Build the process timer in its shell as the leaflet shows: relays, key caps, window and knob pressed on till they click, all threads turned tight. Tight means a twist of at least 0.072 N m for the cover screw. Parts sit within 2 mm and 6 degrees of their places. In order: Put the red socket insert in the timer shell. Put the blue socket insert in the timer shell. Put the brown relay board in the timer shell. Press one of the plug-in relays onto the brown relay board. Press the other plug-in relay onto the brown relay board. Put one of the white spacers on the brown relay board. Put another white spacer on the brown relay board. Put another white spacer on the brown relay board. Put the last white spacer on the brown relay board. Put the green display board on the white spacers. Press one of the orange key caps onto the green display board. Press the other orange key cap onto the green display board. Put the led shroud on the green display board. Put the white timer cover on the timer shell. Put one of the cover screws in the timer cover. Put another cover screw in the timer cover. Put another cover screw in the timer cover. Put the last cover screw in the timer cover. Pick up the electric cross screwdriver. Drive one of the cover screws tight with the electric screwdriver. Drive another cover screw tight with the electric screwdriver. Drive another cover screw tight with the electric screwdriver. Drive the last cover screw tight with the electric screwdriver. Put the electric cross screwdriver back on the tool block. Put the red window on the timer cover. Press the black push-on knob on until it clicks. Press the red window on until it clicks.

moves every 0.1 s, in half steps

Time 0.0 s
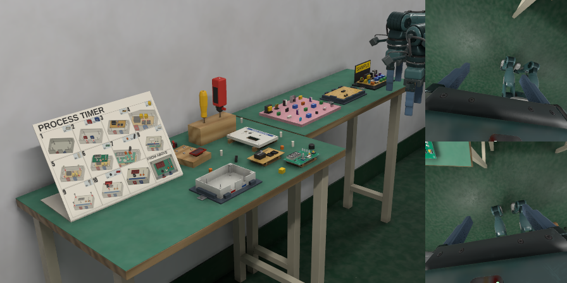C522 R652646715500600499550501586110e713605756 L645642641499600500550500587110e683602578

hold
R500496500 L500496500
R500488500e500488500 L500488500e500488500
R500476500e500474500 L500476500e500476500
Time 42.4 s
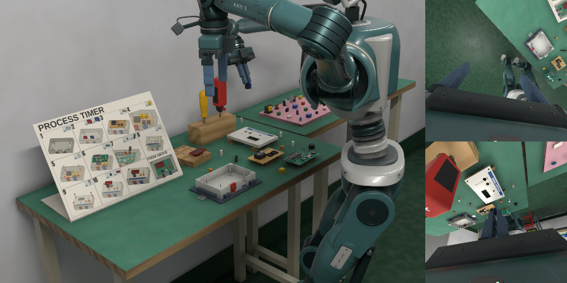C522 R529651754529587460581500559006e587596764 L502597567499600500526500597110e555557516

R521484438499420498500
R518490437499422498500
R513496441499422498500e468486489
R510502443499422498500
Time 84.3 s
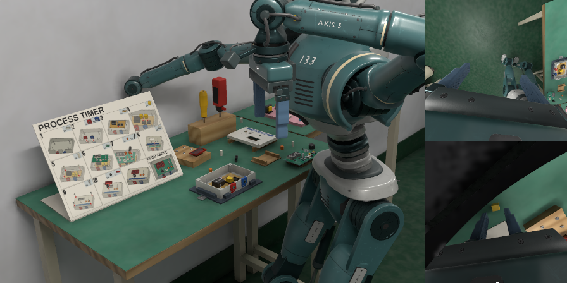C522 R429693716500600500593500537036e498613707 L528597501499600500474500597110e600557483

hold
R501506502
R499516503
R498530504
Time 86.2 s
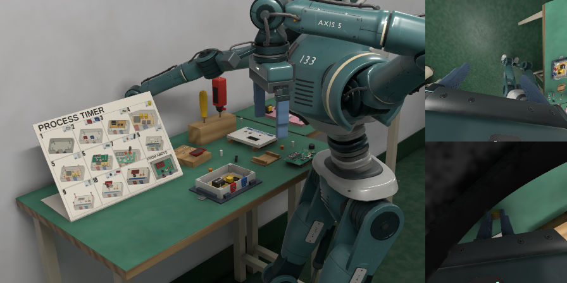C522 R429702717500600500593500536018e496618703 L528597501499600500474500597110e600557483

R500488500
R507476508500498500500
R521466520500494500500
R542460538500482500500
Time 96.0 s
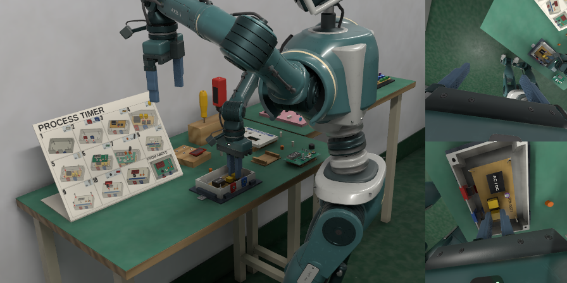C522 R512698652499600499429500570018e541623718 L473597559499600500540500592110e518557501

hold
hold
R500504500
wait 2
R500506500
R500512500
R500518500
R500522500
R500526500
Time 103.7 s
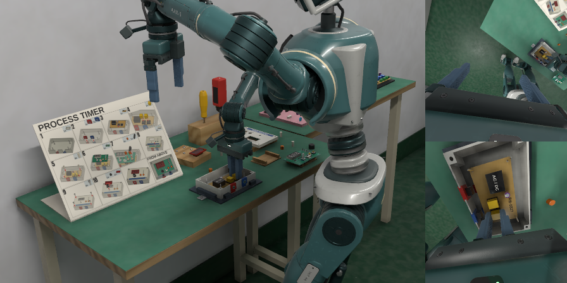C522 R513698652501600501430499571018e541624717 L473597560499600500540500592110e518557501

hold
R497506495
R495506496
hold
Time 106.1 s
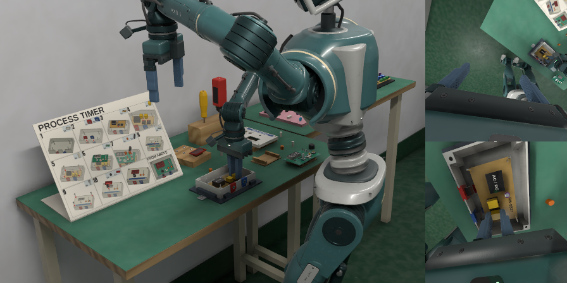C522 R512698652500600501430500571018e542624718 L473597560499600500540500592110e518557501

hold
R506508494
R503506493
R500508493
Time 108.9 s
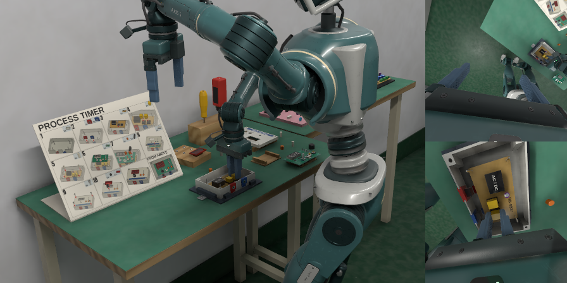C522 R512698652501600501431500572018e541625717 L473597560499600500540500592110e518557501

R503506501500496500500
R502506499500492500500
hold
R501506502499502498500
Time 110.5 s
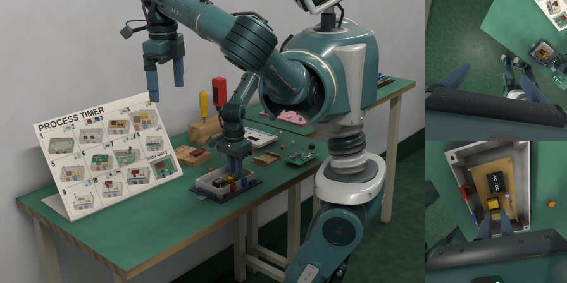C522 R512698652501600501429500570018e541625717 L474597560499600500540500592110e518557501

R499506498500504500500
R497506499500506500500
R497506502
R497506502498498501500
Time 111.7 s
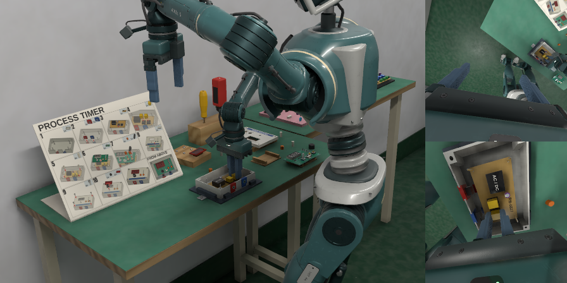C522 R512698652500600501429500570018e542625718 L473597559499600500540500592110e518557501

R504506500500502500500
R503506498500506500500
hold
R502508496499500498500
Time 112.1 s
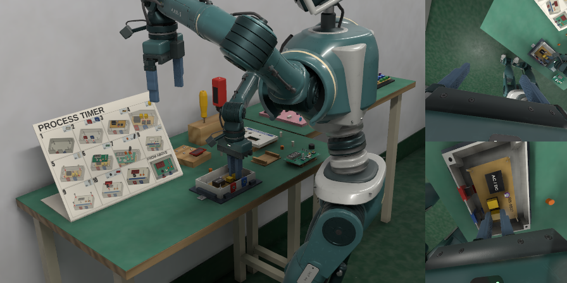C522 R512698652500600501431499572018e542625718 L473597560499600500540500592110e518557501

R501506495499494498500
R500506493
hold
R498506497499504498500
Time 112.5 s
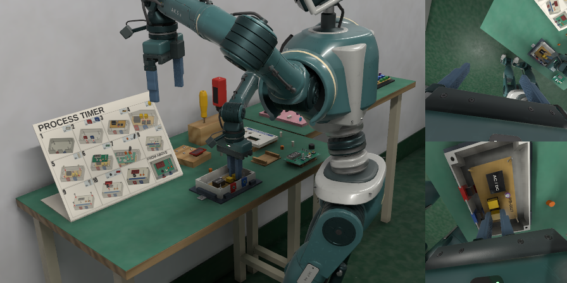C522 R512698652501600501429500571018e541625717 L473597560499600500540500592110e518557501

R496506498497506499500
R495506499498502501500
R495506499498496501500
R494506501498494501500
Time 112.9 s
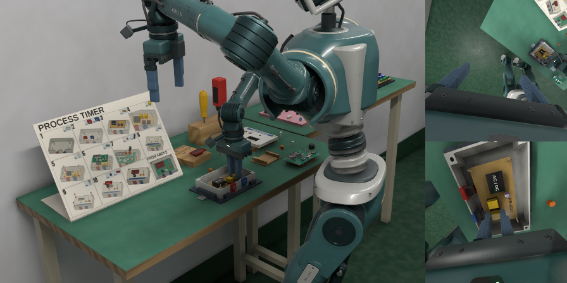C522 R512698652502600501429501570018e541625717 L474597560499600500540500592110e518557501

R492504502499498503500
R490504503499504503500
R492506502499508503500
R493506504499504503500
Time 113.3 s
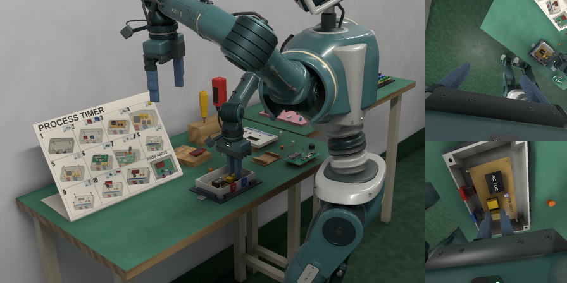C522 R512698652502600500430501572018e542625717 L474597560499600500540500592110e518557501

R493504504499498503500
R494504506501494502500
R497506507
R497506507501502502500
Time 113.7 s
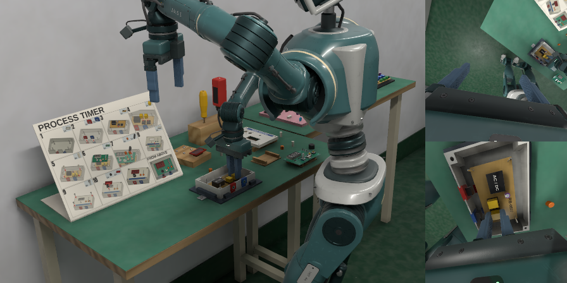C522 R512698652501600500429501570018e542625718 L474597559499600500540500592110e518557501

hold
hold
R500500500500500500500
hold
hold
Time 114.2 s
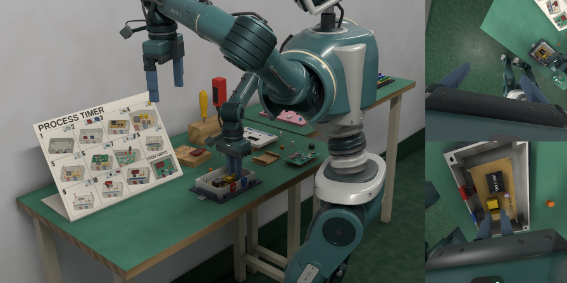C522 R512698652501600500429501571018e542625718 L473597560499600500540500592110e518557501

hold
R498502501500500500510
R498502501500500500506
hold
hold
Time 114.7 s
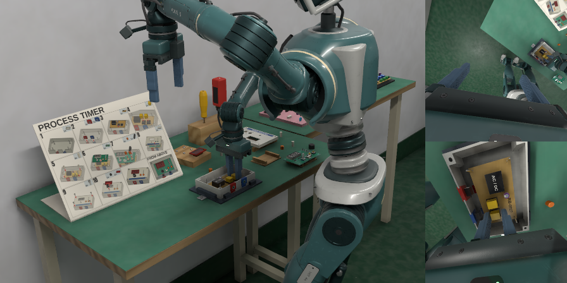C522 R512699652501600500429501571024e542625718 L473597560499600500540500592110e518557501

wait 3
R501496502
R500490504501502502500
R499488505
R499486503
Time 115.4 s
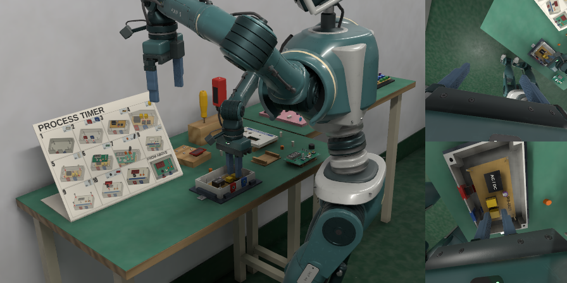C522 R512697653500600500430500571024e542624718 L473597560499600500540500592110e518557501

R502490499
hold
R500500500
hold
R500500500502500499476
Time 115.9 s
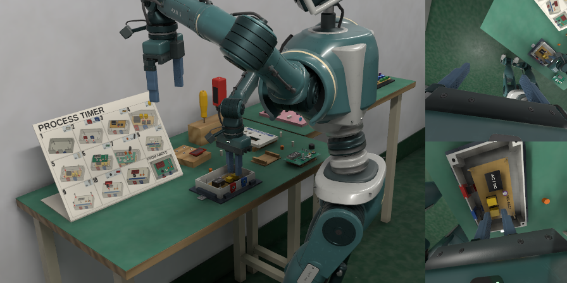C522 R512695653501600500430500571024e542624719 L473597560499600500540500592110e518557501

hold
hold
hold
hold
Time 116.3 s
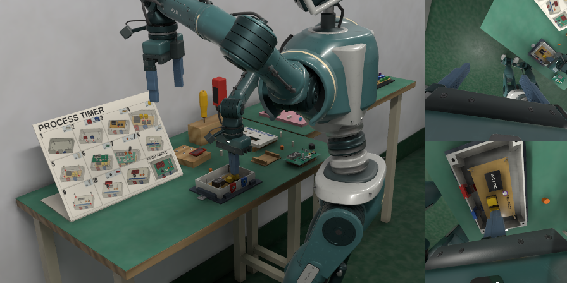C522 R512695653501600501430500571000e542624718 L473597560499600500540500592110e518557501

hold
R500502500
R500508500
R500514500
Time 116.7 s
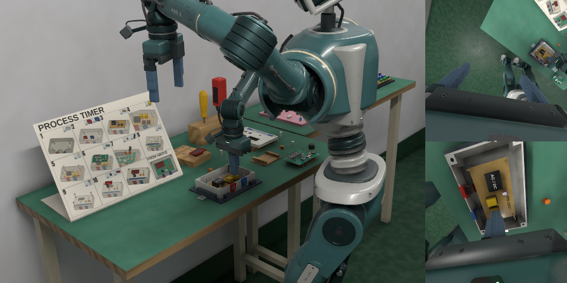C522 R512696653501600501430500571000e542624718 L473597560499600500540500592110e518557501

R500514500
R500520500
R500524500
R500528500
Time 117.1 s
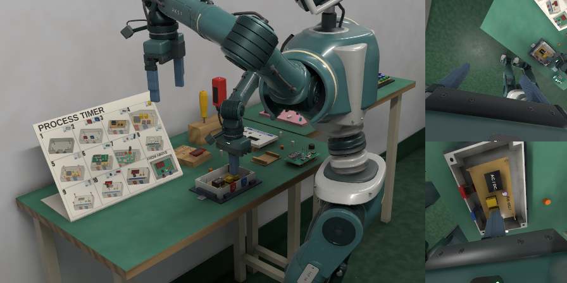C522 R512697653501600501430500571000e542624718 L474597560499600500540500592110e518557501

hold
R500528500
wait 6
R500524500
R500520500
R500510500
R501498502498502501500
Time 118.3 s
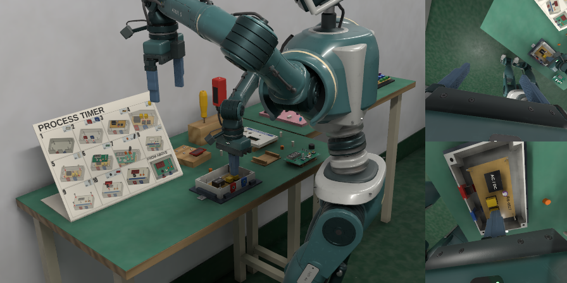C522 R512697653501600501430500571000e542624718 L474597560499600500540500592110e518557501

R500488507498516501500
R497480514500532500500
R494480529500550500500
R490486546500562500500
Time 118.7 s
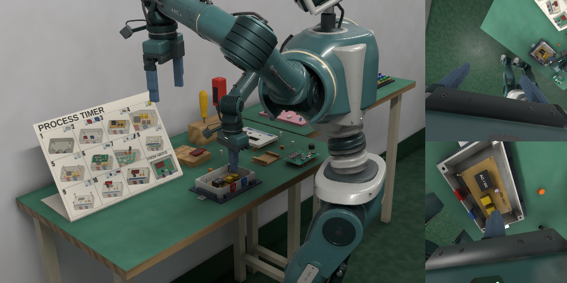C522 R511693656501600500448500585000e545624721 L473597559499600500540500592110e518557501

R489492556500570500500
R489496558500572500500e535494528
R489498558499572498500e534492526
R489496558499574498500
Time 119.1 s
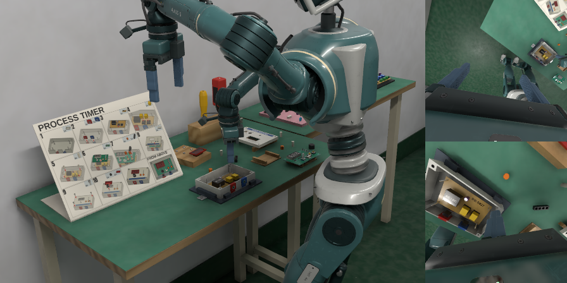C522 R509692669501600500499500600000e553623727 L473597560499600500540500592110e518557501

R490498557500574500500
R489498558502574499500
R487498559502574499500
R489498558500572500500
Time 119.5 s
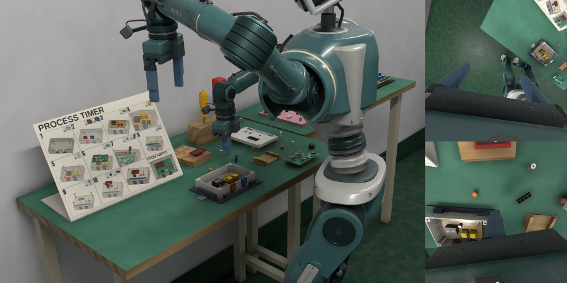C522 R507691682501600499552500585000e560623731 L473597560499600500540500592110e518557501

R489498558500572500500e528492516
R489498558500574500500
R489498558500574500500
R490500560502574499500
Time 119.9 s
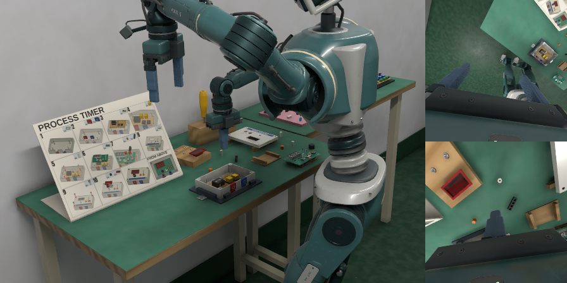C522 R504690694501600499590500545000e566622734 L473597560499600500540500592110e518557501

R489504558502572499500
R489510556502570499500
R491518543501564502500e508502502
R496524528501552502500
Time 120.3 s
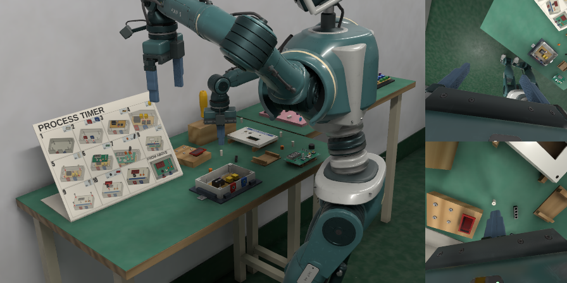C522 R502693706500600499600500494000e569623735 L473597560499600500540500592110e518557501

R497522514500536500500
R499516503500522500500
R499508498500510500500
R500502500
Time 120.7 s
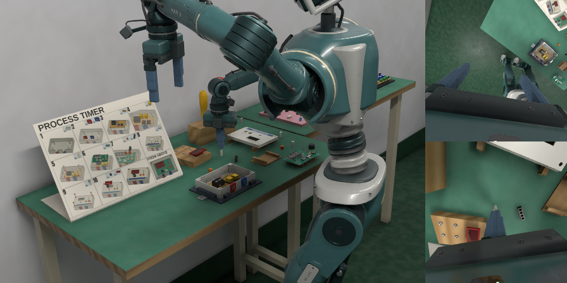C522 R502696708500600499597500474000e570624734 L473597560499600500540500592110e518557501

hold
hold
R500510504503500501527
R499520510
R499526505
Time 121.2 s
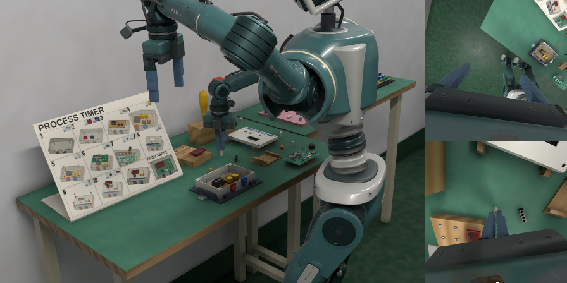C522 R502698709500600500597500474009e570625734 L473597560499600500540500592110e518557501

R499526503
R500516500
hold
hold
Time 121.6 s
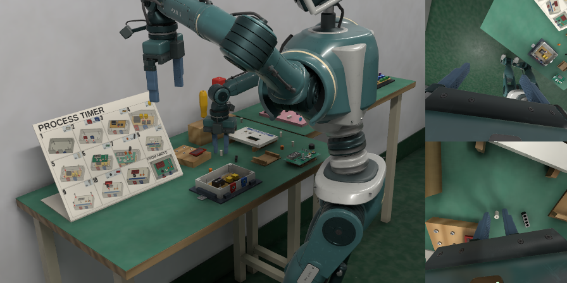C522 R502701709500600500597500474027e569626733 L473597560499600500540500592110e518557501

hold
R500502500500498500473
hold
R500500500500500500500
hold
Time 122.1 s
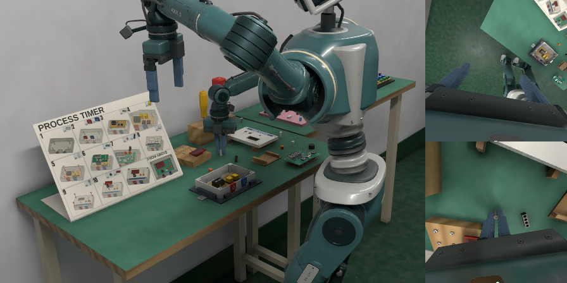C522 R502702709500600500597500475008e569626733 L473597560499600500540500592110e518557501

hold
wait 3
R500498500
R500492500
R499480494500492500500
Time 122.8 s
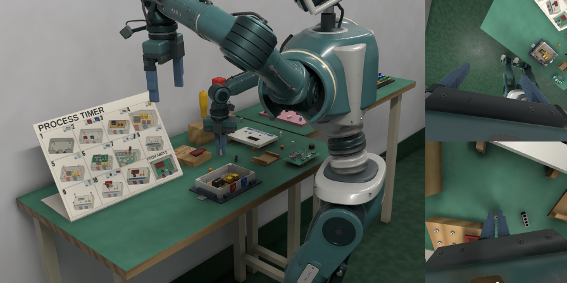C522 R502701709500600500597500475008e569626734 L473597560499600500540500592110e518557501

R497464483500478500500
R493458457500460500500
R486464419500442500500e461490489
R481472392502430499500e439496476
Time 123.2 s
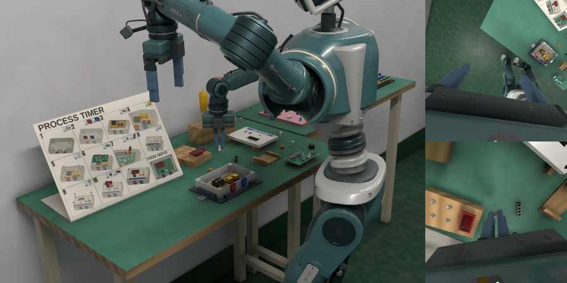C522 R500693699500600500600500503008e565624733 L473597560499600500540500592110e518557501

R480476381502424499500e430504465
R478480378500424500500e425504457
R478480378500424500500e422502449
R479480377500424500500e423500442
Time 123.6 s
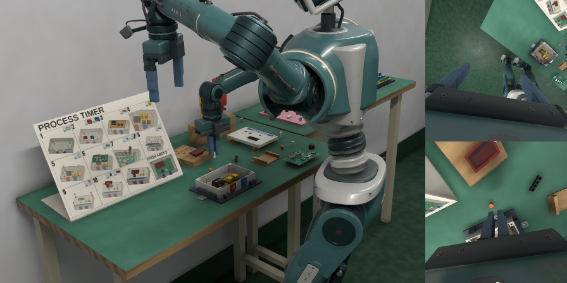C522 R495688673500600501582500557008e549624724 L473597560499600500540500592110e518557501

R478480378498424501500e422494433
R479488384498428501500
R483500398500436500500
R489514427500450500500
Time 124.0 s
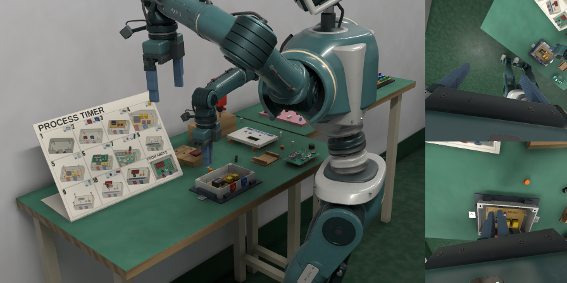C522 R490686648500600501540500591008e533624708 L473597560499600500540500592110e518557501

R493522465498468501500
R498522489498482501500
R500512500
hold
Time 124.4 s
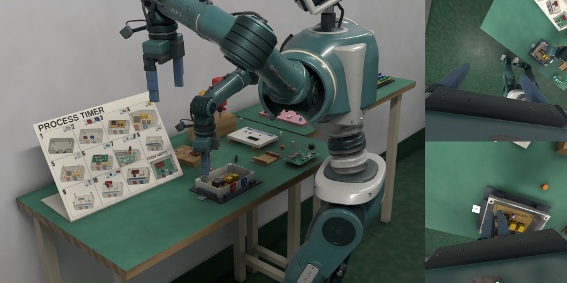C522 R490690643499600500525500597008e531626705 L473597560499600500540500592110e518557501

hold
hold
R498502501
R498504501502502499500
R498508501
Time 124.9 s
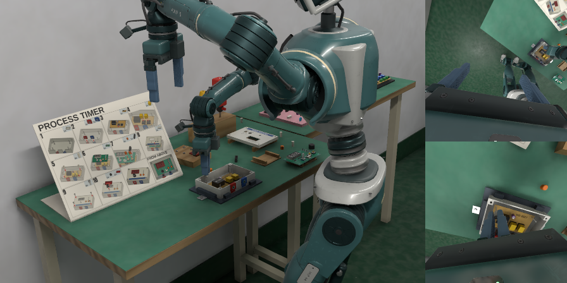C522 R489690644499600500526500597008e531626704 L473597560499600500540500592110e518557501

R500510500
R500510500
R500508500
R499508498
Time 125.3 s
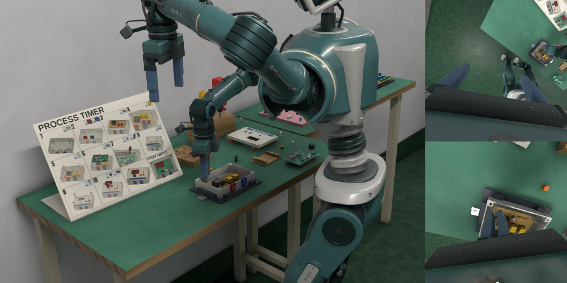C522 R489692644499600501526499597008e531627704 L473597560499600500540500592110e518557501

R499510498
R500512500
R500512500
R500512500
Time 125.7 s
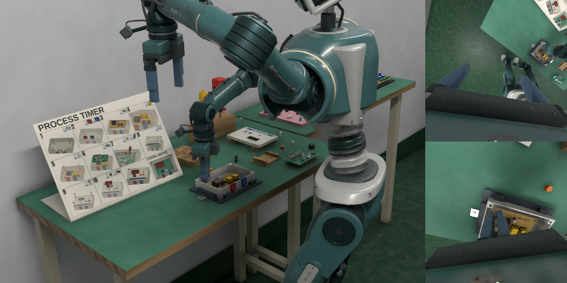C522 R489695644500600501526499597008e532628703 L473597560499600500540500592110e518557501

R500512500
R500510500
R500510500
R500512500
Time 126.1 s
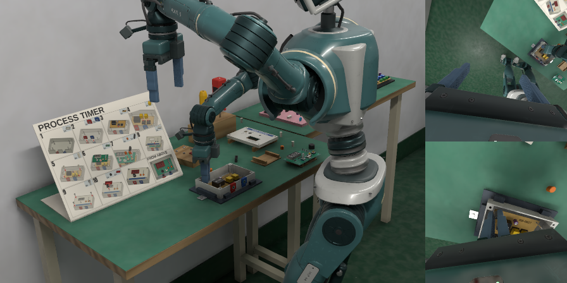C522 R489697644500600501526499597008e532629703 L473597560499600500540500592110e518557501

R500512500
R500510500
R500510500
hold
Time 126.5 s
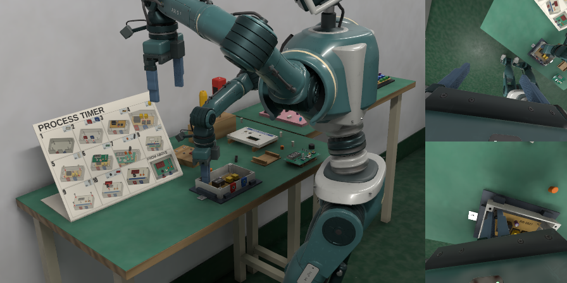C522 R489698644499600501526499597008e532630703 L474597560499600500540500592110e518557501

hold
R498500501
hold
hold
hold
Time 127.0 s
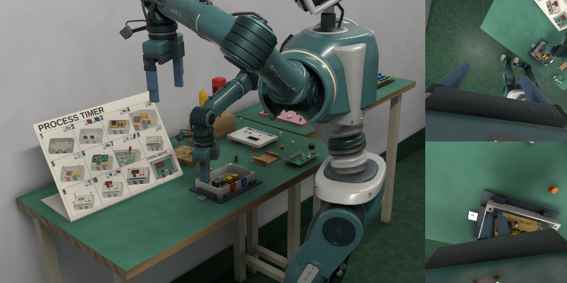C522 R489698644500600501526499597008e532630703 L473597560499600500540500592110e518557501

R500500500500500500510
R500502500500500500509
hold
hold
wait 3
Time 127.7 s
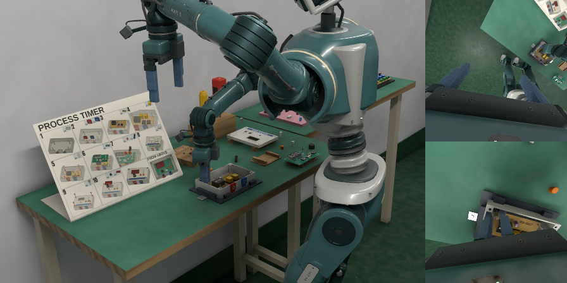C522 R489699644500600501526499597017e532630703 L473597560499600500540500592110e518557501

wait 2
R500498500
R502496499
R500484500
R501470502
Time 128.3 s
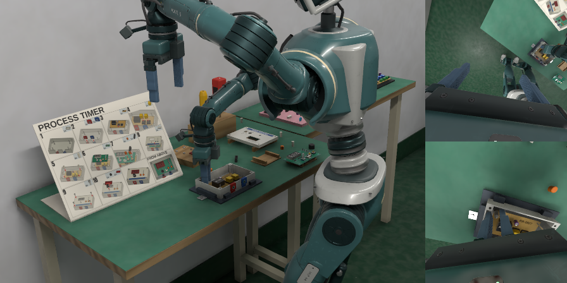C522 R489697644500600501526499597017e532629703 L473597560499600500540500592110e518557501

R504458519500510500500
R510452540500522500500
R516450570500532500500
R521452593502536499500
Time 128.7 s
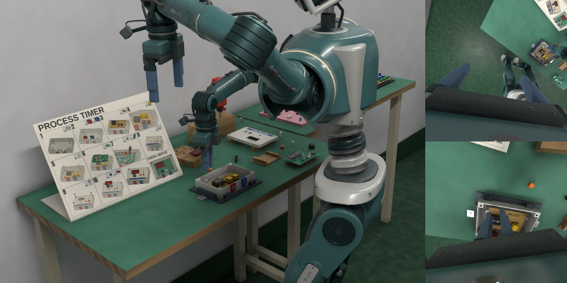C522 R491687652499600501539500592017e536625711 L473597560499600500540500592110e518557501

R524454605502540499500e560470576
R526456608500542500500e565464573
R524456609500542500500
R524454609499540498500
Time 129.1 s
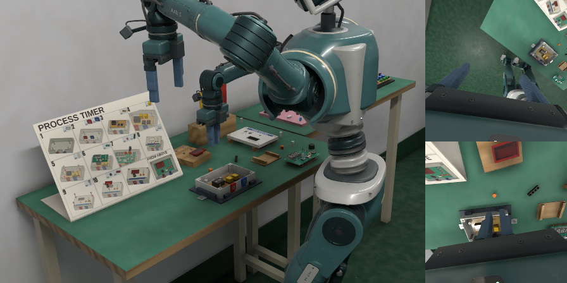C522 R497677675499600501566500575017e550618727 L473597560499600500540500592110e518557501

R526456608499540498500
R526456608500542500500
R524456609502542499500
R524456609502542499500
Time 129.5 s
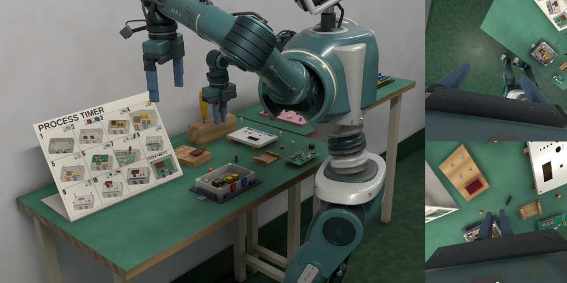C522 R502667699500600501586500551017e567612737 L473597560499600500540500592110e518557501

R525456607500542500500e563470523
R524454609500540500500e561466519
R524454609500540500500
R524456609502542499500
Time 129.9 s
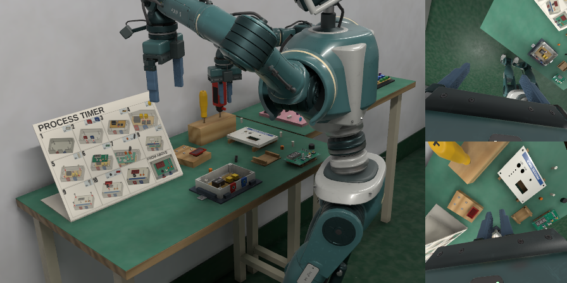C522 R508657723499600500597500523017e581606741 L473597560499600500540500592110e518557501

R526456608502542499500
R523454608500540500500
R523456608500540500500
R524456609500542500500
